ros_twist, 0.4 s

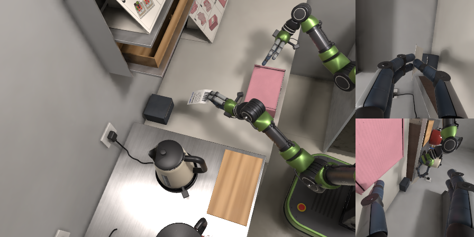R 571 -234 194, 18 95 -27, -29 32 90, 126, tips 0 -76 146, 12 74 147, -12 74 147. L 728 44 178, 98 -15 -12, -13 -2 -99, 0, tips 0 5 145, 12 -8 147, -12 -8 146. Base. Camera 345 642 1386, 34 -33 -88, -86 -48 -16

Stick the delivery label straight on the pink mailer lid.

right_twist: {linear: {x: 0.000, y: 0.000, z: 0.000}, angular: {x: 0.00, y: 0.00, z: 0.00}}
right_gripper: {position: 0.126}
right_thumb: {thumb_x: 0.000, thumb_y: 0.000, thumb_z: 0.000}
right_index: {index_x: 0.000, index_y: 0.000, index_z: 0.000}
right_middle: {middle_x: 0.000, middle_y: 0.000, middle_z: 0.000}
left_twist: {linear: {x: -0.213, y: -0.126, z: 0.014}, angular: {x: -0.01, y: 0.03, z: 0.00}}
left_gripper: {position: 0.000}
left_thumb: {thumb_x: 0.000, thumb_y: 0.000, thumb_z: 0.000}
left_index: {index_x: 0.000, index_y: 0.000, index_z: 0.000}
left_middle: {middle_x: 0.000, middle_y: 0.000, middle_z: 0.000}
cmd_vel: {linear: {x: 0.000, y: 0.000}, angular: {z: 0.000}}
